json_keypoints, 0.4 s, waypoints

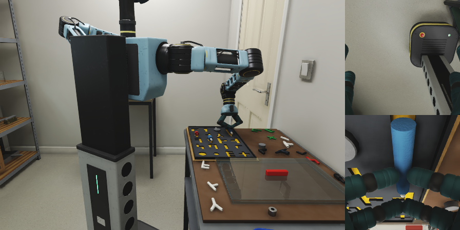R 405 -346 39, -37 -22 -90, 52 -85 0, 6, tips 19 -10 109, 19 12 109, -19 7 108, -19 -6 108. L 368 299 254, 0 0 -100, 0 -100 0, 112, tips 19 66 131, 19 -66 131, -19 -66 131, -19 66 131. Base. Camera -645 -620 430, 83 49 -29, 51 -86 1
{"right": {"points": [449.2, -318.8, 147.4, 398.0, -334.9, 39.2, 411.5, -356.8, 39.2], "thumb": [18.6, -10.3, 108.5], "index": [18.6, 11.7, 108.8], "middle": [-18.6, 6.5, 107.9], "ring": [-18.6, -6.4, 107.7]}, "left": {"points": [368.6, 299.5, 373.7, 368.4, 233.6, 253.8, 368.4, 365.3, 253.7], "thumb": [18.6, 66.1, 131.0], "index": [18.6, -66.1, 131.0], "middle": [-18.6, -66.1, 131.0], "ring": [-18.6, 66.2, 131.0]}, "base": [0.0, 0.0, 0.000]}

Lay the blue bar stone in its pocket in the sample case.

{"right": {"points": [450.5, -317.6, 138.8, 400.1, -336.2, 31.0, 410.6, -353.3, 30.9], "thumb": [18.6, -8.5, 107.6], "index": [18.6, 7.9, 106.6], "middle": [-18.6, 4.5, 106.8], "ring": [-18.6, -4.6, 106.4]}}
